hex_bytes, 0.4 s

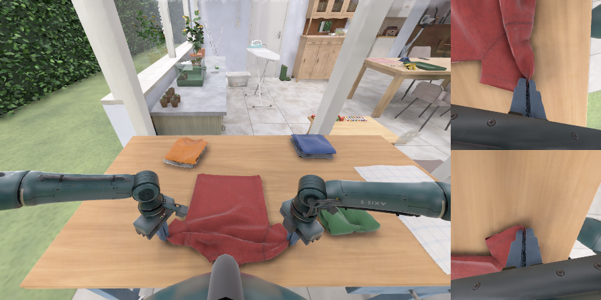R 206 539 224, -2 99 -13, 37 -11 -92, 3. L -193 537 236, 2 99 -14, -41 -11 -90, 3. Base. Head 0 39. Camera 1384, 0 63 78, 100 0 0

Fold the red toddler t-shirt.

7F78168077E2805801FAB80781B7FF7D780A809FAB800800800800800
